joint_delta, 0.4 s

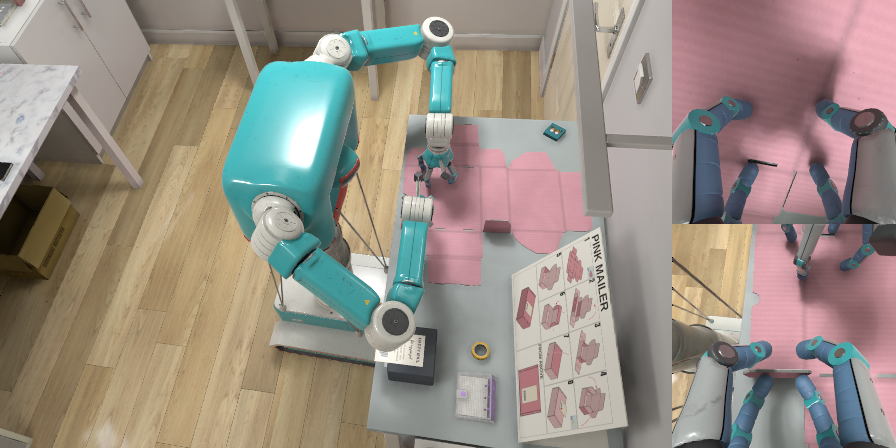R joints 63 41 -68 123 -106 62 -50, 317 -7 875, -6 54 -84, 76 -52 -39, 35, tips 0 -24 123, 24 0 123, 0 25 123, -24 0 123. L joints 65 50 -77 122 -108 83 -30, 350 168 815, 0 0 -100, -43 -90 0, 77, tips 0 45 124, 45 0 123, 0 -45 123, -45 0 123. Torso joints 416. Base. Camera 425 -821 2160, -21 49 -85, 97 21 -12

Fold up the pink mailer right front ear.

R499412468439444494527499t500500500i500500500m500499499r501500500 L488498492493485486497498t500500500i499500500m500502500r501500501 B500500500
